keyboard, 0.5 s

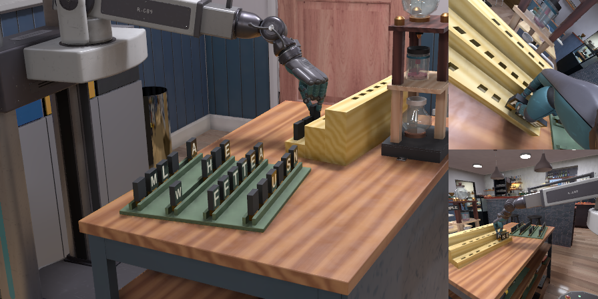R 215 563 1931, 0 100 -1, 81 -1 -59, 0, tips 15 38 121, 16 61 122, 7 33 70, -8 29 64, -17 31 56. Camera 664, -2 33 94, 100 5 0

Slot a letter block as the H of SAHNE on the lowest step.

> f9 w2
